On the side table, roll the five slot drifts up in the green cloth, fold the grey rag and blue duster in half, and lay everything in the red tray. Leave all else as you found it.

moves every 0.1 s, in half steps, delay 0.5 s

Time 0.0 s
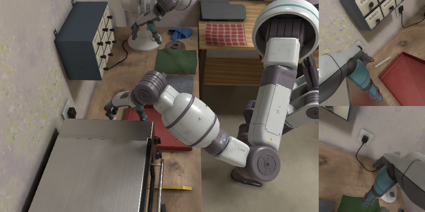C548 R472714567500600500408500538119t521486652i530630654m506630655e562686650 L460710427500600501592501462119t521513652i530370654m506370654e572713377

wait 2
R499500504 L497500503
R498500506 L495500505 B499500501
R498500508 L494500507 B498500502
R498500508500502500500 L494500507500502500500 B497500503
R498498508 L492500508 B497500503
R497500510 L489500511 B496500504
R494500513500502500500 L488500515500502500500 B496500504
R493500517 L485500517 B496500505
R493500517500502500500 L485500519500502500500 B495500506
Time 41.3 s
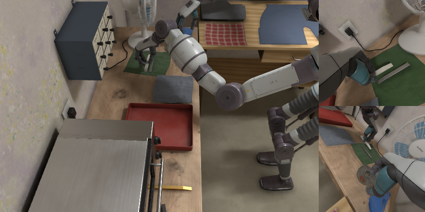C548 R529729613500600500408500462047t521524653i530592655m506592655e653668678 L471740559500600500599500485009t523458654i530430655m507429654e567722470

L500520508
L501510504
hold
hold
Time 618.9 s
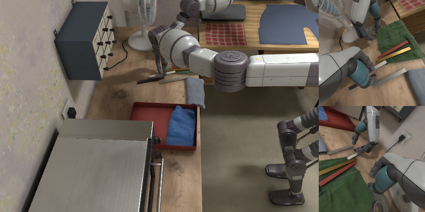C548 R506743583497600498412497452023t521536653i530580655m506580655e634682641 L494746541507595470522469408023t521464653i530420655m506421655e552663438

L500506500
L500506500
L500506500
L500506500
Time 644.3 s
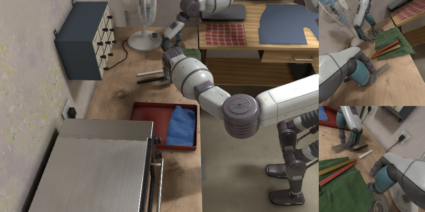C548 R506744583497600498412497452023t521536653i530580655m506580655e634682641 L501749528500600500533500406009t522458653i529429654m506430655e558680400

L461500467500466500500e503498490
L461500467499466502500e502498494
L461498469499466502500e501496498
L461500469498466501500
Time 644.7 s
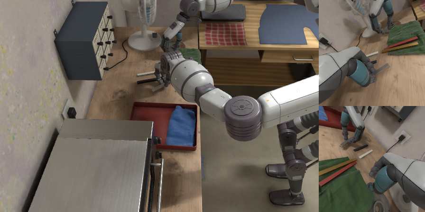C548 R506743583497600498412497452023t521536653i530580655m506580655e634682641 L493749522500600500555500417009t522458653i529429654m506430655e558678397

L461502469498468501500
L468504475500472500500
L475508479500478500500
L479512484499484502500
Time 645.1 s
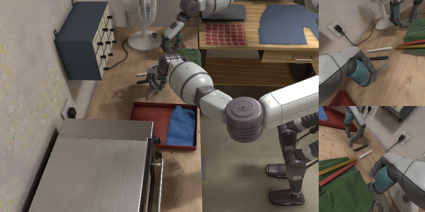C548 R506743583497600498412497452023t521536653i530580655m506580655e634682641 L484749515500600501574500433009t522458653i529429654m506430655e559678396

L486514490498488501500
L493510496
hold
hold
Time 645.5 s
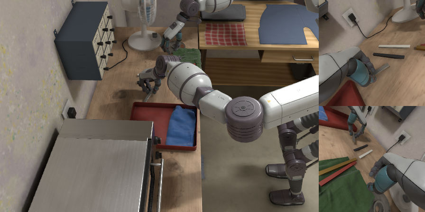C548 R506744583497600498412497452023t521536653i530580655m506580655e634682641 L477749509500600501586500449009t522458653i529429654m506430655e559678396

hold
L501500498
L500502500
L500506500
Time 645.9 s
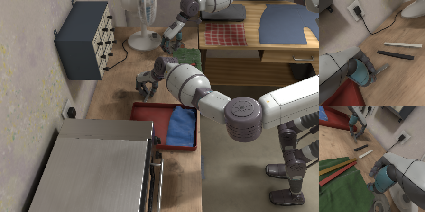C548 R506744583497600498412497452023t521536653i530580655m506580655e634682641 L474752507500600500591500457009t522458653i529429654m506430655e559680397

L500506500
L500504500
L500502500
L500504500
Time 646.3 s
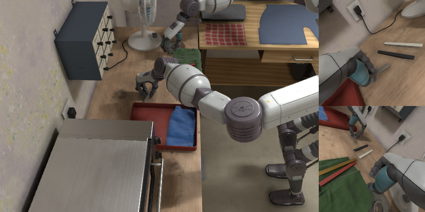C548 R506744583497600498412497452023t521536653i530580655m506580655e634682641 L474752507500600500590500457009t522458653i529429654m506430655e559680397

L500500500
hold
hold
hold
hold
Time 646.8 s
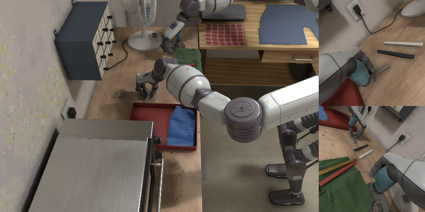C548 R506743583497600498412497452023t521536653i530580655m506580655e634682641 L474753507500600500590500457009t522459653i529429654m506430655e559680398

hold
Lt501485495i500509497m500506497
Lt501493498i500504499m500503499
Lt500501500i500499500m500499500
hold
Li500499500m500499500
Lt500500499i500499500m500499500
Lt500501500i500498500m500498500
Lt500505500i500493500m500493500
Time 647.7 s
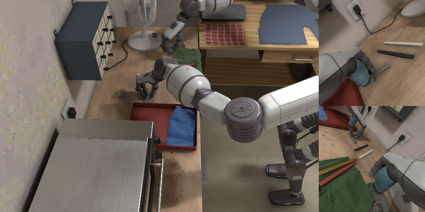C548 R506743583497600498412497452023t521536653i530580655m506580655e634682641 L474753507500600500590500457011t522460653i530428655m506430655e559680398

Lt500508501i500490500m500491500
Lt500505501i500490500
Lt500501500i500492500
Lt500498500
Li500501500
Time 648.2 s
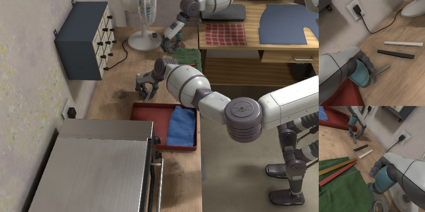C548 R506744583497600498412497452023t521536653i530580655m506580655e634682641 L474753507500600500590500457016t521462653i530425654m506426655e559680398

Li500503500
Li500504500
Li500503500
hold
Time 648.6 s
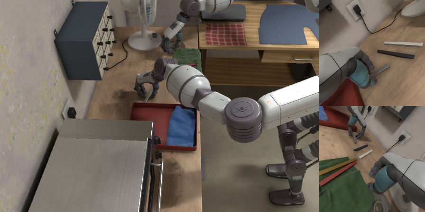C548 R506744583497600498412497452023t521536653i530580655m506580655e634682641 L474753507500600500590500457029t521466653i530414654m506419655e559680398

hold
hold
hold
R504500501 L500490500t500502499i500498500m500498499
R508498502500502500500 L500480500t500506499i500494500m500494499
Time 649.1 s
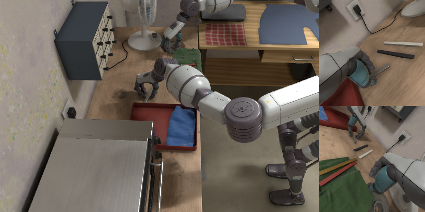C548 R506744583497600498412497452023t521536653i530580655m506580655e634682641 L474753507500600500590500457027t521465654i530419654m506419655e559680398

R514498504499504498500 L501466502t500509500i500491500m500491500
R519496505499504498500 L508462508500502500500t500508500i500492500m500492500
R524496504497506497500 L521466520500512500500
R526496505497506497500 L534476534501524498500t500502500
R527498507497508497500 L542484543501530498500e498488501
R529496508499508498500 L547490548502532501500e496490505
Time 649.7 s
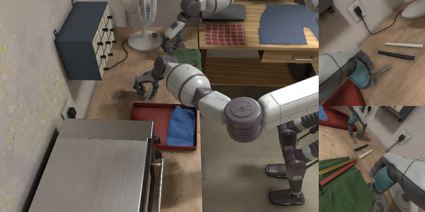C548 R507743583498600498412497453023t521536653i530580655m506580655e635682641 L474749507500600500590500457037t521471653i530414654m506413654e559679397

R529498508499506498500 L548494550502532501500
R529498506497506497500 L550494551501532498500
R529500506497508495500 L548494550501532498500
R529498506497508495500 L549494549501532498500
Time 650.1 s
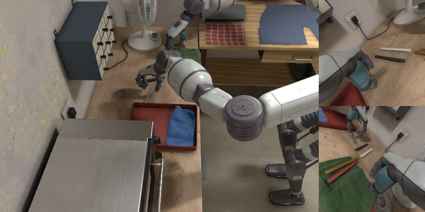C548 R513743584500600496409498458023t521536653i530580655m506580655e640680644 L481743513500600500583500445046t521475653i530409654m506409654e558676397

R528500505497506497500 L551494549501532498500
R529504506496506499500 L550494551500532500500e494496523
R529506506494508498500 L548494550502532501500e493496525
R530506504494508498500 L548496550502532499500e493498527
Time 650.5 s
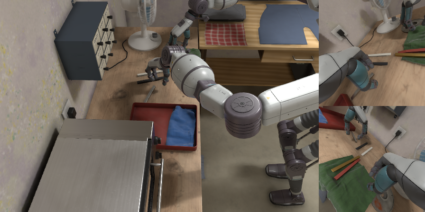C548 R519742586502600494407499463023t521536653i530580655m506580655e646678646 L491742524500600500568500427046t521475653i530409654m506409654e557676399

R528506503494508498500 L547504550501530498500e494506531
R528510503495508496500 L544508551501528498500
R528512503497506497500 L544514553501528498500
R524514502496506499500 L542518553500526500500
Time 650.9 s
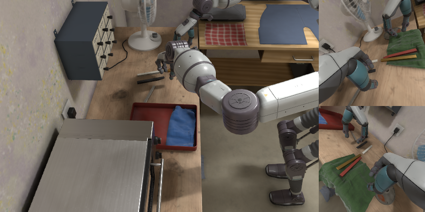C548 R525743587503600491405500468023t521536653i530580655m506580655e651676648 L502741534499600500549501413046t521475653i530409654m506409654e556676404

R518516501 L537516547500522500500
R510518501 L529512537500518500500
R504516499 L523510529501514498500
R500512500 L515508521500510500500
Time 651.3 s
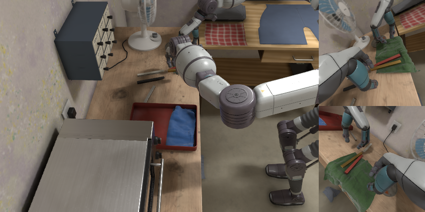C548 R531745587504599488404500473023t521536653i530580655m506580655e657675650 L512742545500600500529500404046t521475653i530409654m506409654e555678411

R500506500 L508504510
hold
hold
L500498500
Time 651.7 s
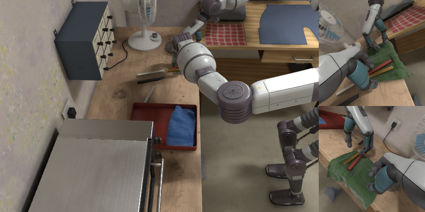C548 R534748587503599486403500474023t521536653i530580655m506580655e659675650 L519745553500600500516500401046t521475653i530409654m506409654e555681419

hold
L500500500
R500502500
R500504500
R500506500
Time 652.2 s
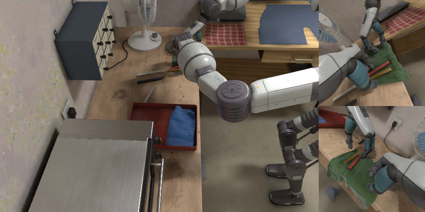C548 R534749587503599487403500474023t521536653i530580655m506580655e659675650 L520745555500600500514500401046t521475653i530409654m506409654e555682420

R500506500
R500508500
R500508500
R500508500
R500506500
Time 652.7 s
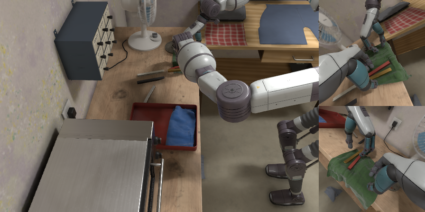C548 R534749587503599487403500474023t521536653i530580655m506580655e659675650 L520746555500600500514500401046t521475653i530409654m506409654e555682420

R500506500
R500508500
R500508500
R500500500
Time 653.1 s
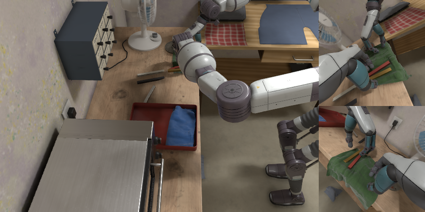C548 R534751587503599487403500474023t521536653i530580655m506580655e659676650 L520746555500600500514500401046t521475653i530409654m506409654e555682420

hold
hold
hold
hold
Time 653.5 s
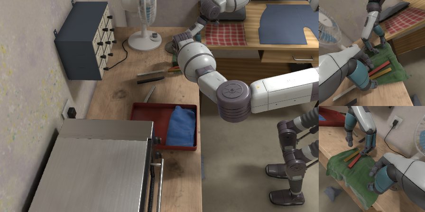C548 R534752587503599487403499474023t521536653i530580655m506580654e659676650 L520745555500600500514500401046t521475653i530409654m506409654e555682420

hold
R502500501 L499504502
L499506504
L501510504
L500512506
L500514506
L499512504
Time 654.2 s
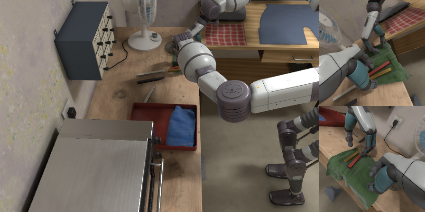C548 R534752587503599487403500474023t521536653i530580655m506580654e659676650 L520746555500600500514500401046t521475653i530409654m506409654e555682420

L499510504
L501506502
L501502502
hold
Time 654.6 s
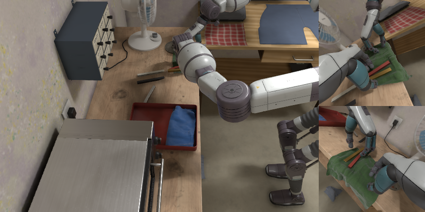C548 R534752587503599487403500474023t521536653i530580655m506580655e659676650 L520748556500600500514500401046t521475653i530409654m506409654e555683421

hold
hold
L500502500
L500504500
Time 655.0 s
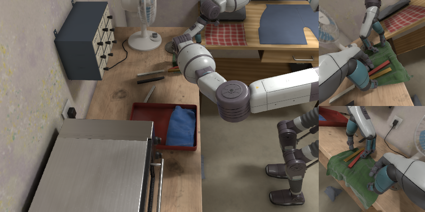C548 R534752587503599487403500474023t521536653i530580655m506580655e659676650 L520749556500600500514500401046t521475653i530409654m506409654e556684422

L500508500
L500508500
L500508500
L500506500
L500506500
L500506500
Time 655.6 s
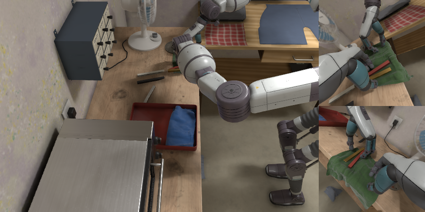C548 R534752587503599487403500474023t521536653i530580655m506580655e659676650 L520750556500600500514500401046t521475653i530409654m506409654e556685422

L500508500
L500508500
L498506499
L498504499
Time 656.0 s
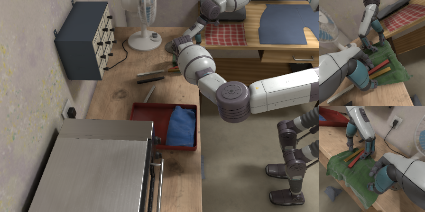C548 R534752587503599487403500474023t521536653i530580655m506580655e659676650 L520752556500600500514500401046t521475653i530409654m506409654e556685422

L500500500
hold
hold
hold
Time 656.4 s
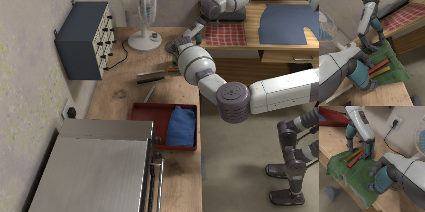C548 R534752587503599487403500474023t521536653i530580655m506580655e659676650 L520753556500600500514500401046t521475653i530409654m506409654e556686422

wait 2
R500502500 Lt500496500i500503500m500503500
R500504500 Lt500495500i500504500m500504500
R500506500 Lt500495500i500504500m500504500
R500508500 Lt500496500i500504500m500504500
Lt500497500i500504500m500504500
R502508501 Lt500497500i500504500m500504500
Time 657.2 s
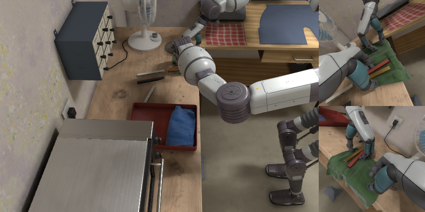C548 R534752587503599487403500474023t521536653i530580655m506580654e659676650 L520753556500600500514500401045t521475653i530409654m506409654e556686422

Lt500497500i500504500m500504500
Lt500496500i500505500m500504500
Rm500502501 Lt500496500i500505500m500499500
Lt500496500i500505500
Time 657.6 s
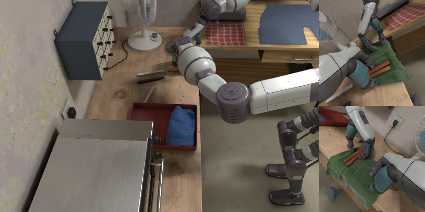C548 R534752587503599487403499474023t521536653i530580655m506579654e659676650 L520753556500600500514500401034t521469653i530415654m506415654e556686422

Rm500502502 Lt500500499i500501500m500501500
L498500499t500494499i500504499m500504500
Lt501489498i500508498m500506499
Lt501486497i500510497m500506498
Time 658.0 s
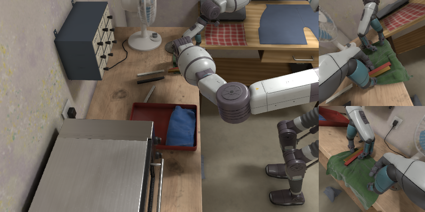C548 R534752587503599487403499474023t521536653i530580655m506580654e659676650 L520753556500600500514500401027t522466653i530419655m506418654e556686422

Lt501486496i500510497
Lm500506498
Rm500503502
hold
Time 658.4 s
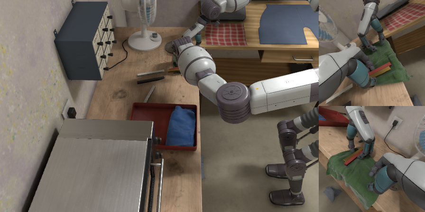C548 R534752587503599487403499474023t521536653i530580655m506580654e659676650 L520753556500600500514500401025t522464653i530420655m506419655e556686422

hold
hold
R500500500500500500500
hold
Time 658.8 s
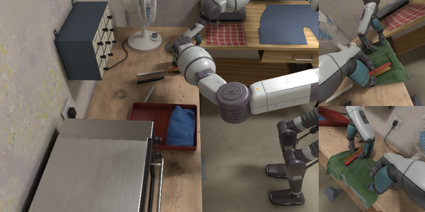C548 R534752587502599487403499474023t521536653i530580655m506580654e659676650 L520753556500600500514500401023t522464653i530421655m506420654e556686422

Rm500503501
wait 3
L500496500
L500494500
Rm500501500 L499492498
L499492496
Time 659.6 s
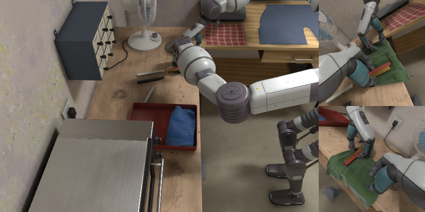C548 R534752587502599487403499474024t521536653i530580655m506581655e659676650 L519753556500600500514500401023t522464653i530421655m506420654e556686422

L502494492t501489498m500504499
L503498490t500498500i500503499m500501500
Rm499500500 Lt500497499i500503499
Lt501495499i500504500m500502500
Lt500497500
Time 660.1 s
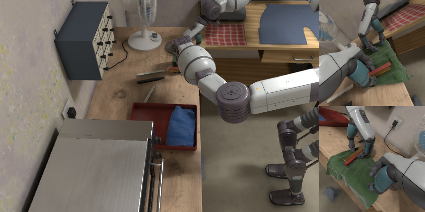C548 R534752587502599487403499474024t521536653i530580655m506581655e659676650 L519751556500600500514500401017t522460652i530423654m506421654e556685422

Lt500496500i500503500
Lt501495499i500503499
Rm501500500 Lt501494498m500502499
L500502500t501493497i500503498
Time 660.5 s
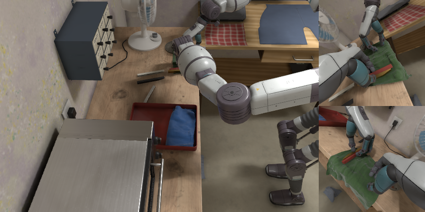C548 R534752587502599487403499474024t521536653i530580655m505581655e659676650 L520750555500600500514500401010t522456651i530427653m506423653e556685420

hold
Rm500499500
Lt500497499i499500500
Lt500503501i500497501m500500501
